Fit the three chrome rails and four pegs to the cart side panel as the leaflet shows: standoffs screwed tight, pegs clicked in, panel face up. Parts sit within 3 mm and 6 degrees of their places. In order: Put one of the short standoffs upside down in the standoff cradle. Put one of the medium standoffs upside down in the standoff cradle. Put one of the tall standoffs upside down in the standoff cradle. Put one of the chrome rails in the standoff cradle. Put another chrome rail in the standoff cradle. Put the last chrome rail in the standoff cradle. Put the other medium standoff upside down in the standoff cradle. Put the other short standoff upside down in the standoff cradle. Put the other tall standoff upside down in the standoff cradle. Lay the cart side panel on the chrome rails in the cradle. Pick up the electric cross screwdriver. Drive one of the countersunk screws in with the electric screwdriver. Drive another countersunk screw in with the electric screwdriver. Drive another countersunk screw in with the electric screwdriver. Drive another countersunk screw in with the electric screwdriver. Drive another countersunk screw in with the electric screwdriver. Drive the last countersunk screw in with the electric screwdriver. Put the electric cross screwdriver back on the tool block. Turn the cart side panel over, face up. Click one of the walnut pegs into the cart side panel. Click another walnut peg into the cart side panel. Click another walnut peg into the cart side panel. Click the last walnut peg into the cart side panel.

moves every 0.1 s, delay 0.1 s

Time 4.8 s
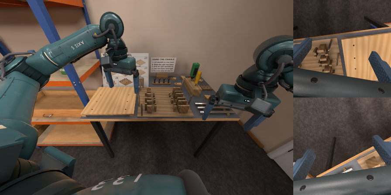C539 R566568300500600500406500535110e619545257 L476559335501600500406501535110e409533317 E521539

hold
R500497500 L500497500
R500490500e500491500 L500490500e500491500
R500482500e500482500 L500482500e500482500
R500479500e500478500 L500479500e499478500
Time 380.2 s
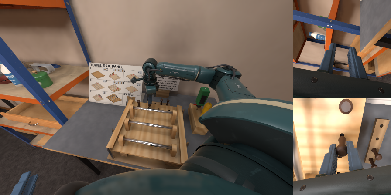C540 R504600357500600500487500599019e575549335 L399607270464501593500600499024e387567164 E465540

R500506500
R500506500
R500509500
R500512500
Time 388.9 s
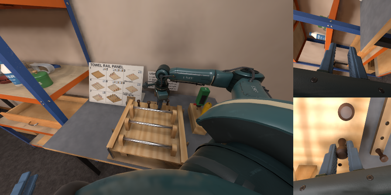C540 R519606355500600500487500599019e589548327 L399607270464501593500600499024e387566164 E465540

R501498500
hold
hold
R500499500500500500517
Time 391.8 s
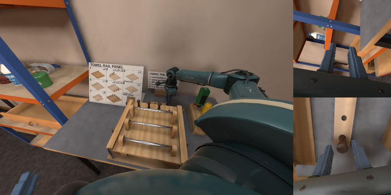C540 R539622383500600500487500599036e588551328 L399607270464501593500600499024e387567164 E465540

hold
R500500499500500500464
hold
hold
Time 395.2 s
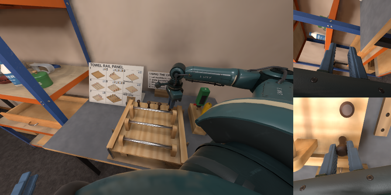C540 R535603352500600501487499599019e602543317 L399607270464501593500600499024e387567164 E465540

R500516500
R501518499
hold
R501510499499499500500
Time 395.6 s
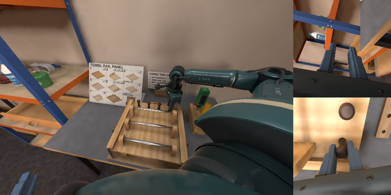C540 R535606352500600501487499599020e602543317 L399607270464501593500600499024e387567164 E465540

hold
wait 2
R502503499
R502499499
hold
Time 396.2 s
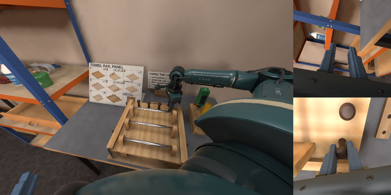C540 R535606352499600501486499599019e602543316 L399607270464501593500600499024e387567164 E465540

R501498499
hold
hold
R501499499500500500517
R501498500
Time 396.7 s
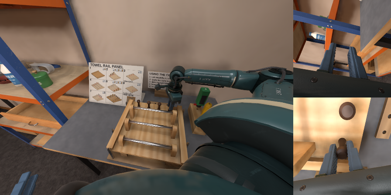C540 R535606352499600501486499599022e602543316 L399607270464501593500600499024e387566164 E465540

R500487501
R500474501
R502464499
R505460495
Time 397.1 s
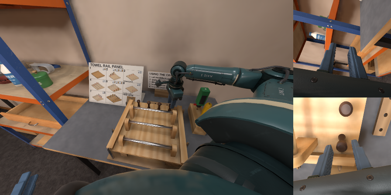C540 R536597352499600501486499599036e603542316 L399607270464501593500600499024e387567164 E465540

R512459490
R519458485499501499500
R525459480
R527463478
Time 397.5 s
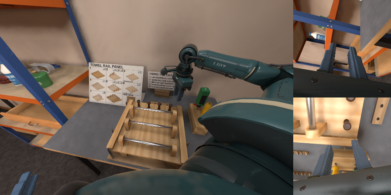C540 R543579345499600500487500599036e608539309 L399607270464501593500600499024e387567164 E465540

R524470480
R518478485e511499484
R510488492e504502493
hold
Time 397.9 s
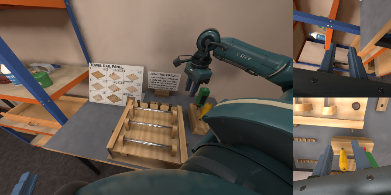C540 R551569339499600500487500599036e612538302 L399607270464501593500600499024e387567164 E465540

hold
hold
hold
hold
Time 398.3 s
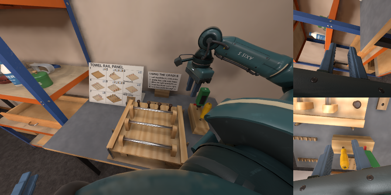C540 R551569339500600500487500599036e612538302 L399607270464501593500600499024e387567164 E465540

hold
hold
hold
hold
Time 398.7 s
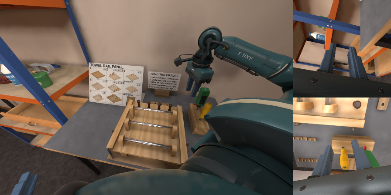C540 R551569339500600500487500599036e612538302 L399607270464501593500600499024e387567164 E465540

hold
hold
hold
hold
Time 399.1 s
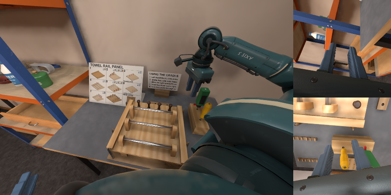C540 R551569339500600500487500599036e612538302 L399607270464501593500600499024e387567164 E465540

done
